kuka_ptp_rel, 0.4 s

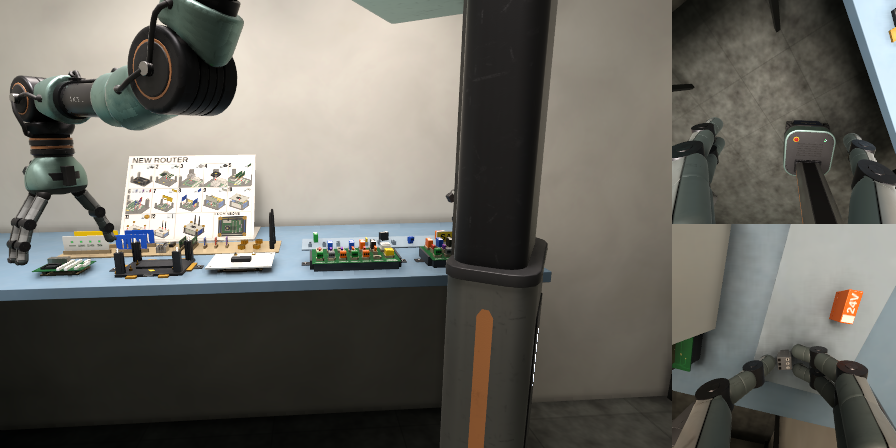R joints -42 52 55 91 -36 -14, 62 -656 30, 1 0 -100, 80 -59 1, 18, tips 0 -18 146, 12 17 147, -12 17 147. L joints 24 0 69 0 -93 90, 545 237 156, 0 0 -100, 0 -100 0, 126, tips 0 75 145, 12 -74 147, -12 -74 147. Torso joints 937. Base. Camera -186 606 334, 48 -85 -21, -87 -49 -1

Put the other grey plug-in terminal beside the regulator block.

R: PTP_REL {A1 0.80, A2 -0.52, A3 -0.93, A4 -0.18, A5 -0.21, A6 -0.75}
R: GRIP(0.0)
R: SET_thumb({thumb_x 0.0, thumb_y 4.2, thumb_z -1.5})
R: SET_index({index_x 0.0, index_y -3.0, index_z -1.4})
R: SET_middle({middle_x 0.0, middle_y -2.8, middle_z -1.4})
L: PTP_REL {A1 -0.03, A2 -0.02, A3 0.06, A4 -0.02, A5 -0.03, A6 0.01}
